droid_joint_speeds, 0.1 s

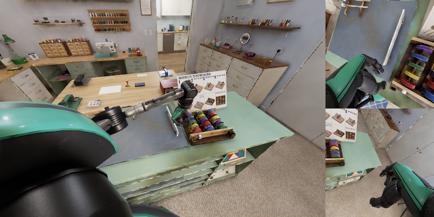R joints -24 128 33 109 98 -52 45, 517 -231 389, -1 0 -100, 100 2 -1, 46, tips 15 5 124, 15 89 126, 7 44 74, -10 40 66, -22 39 60. L joints 46 39 -44 97 52 -112 144, 493 217 144, 14 -48 -86, 23 -83 50, 23, tips 15 -28 124, 24 -66 125, 6 -66 125, -10 -40 66, -21 -39 60. Torso joints 375. Base. Head 36 38. Camera 93 74 596, 61 45 -65, 59 -81 -1

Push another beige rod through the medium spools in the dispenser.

[0.00, -0.01, -0.01, 0.01, -0.01, 0.01, 0.00, 0.51, 0.000, 0.000, 0.000, 0.000, 0.000, 0.000, 0.000, 0.000, 0.000, 0.000, 0.000, 0.000, 0.000, 0.000, 0.000, -0.13, 0.48, 0.08, 0.20, 0.02, 0.10, -0.52, 0.76, 0.000, 0.000, 0.000, 0.000, 0.000, 0.000, 0.000, 0.000, 0.000, 0.000, 0.000, 0.000, 0.000, 0.000, 0.000, 0.000, 0.000, 0.000, 0.00, 0.00, 0.00]
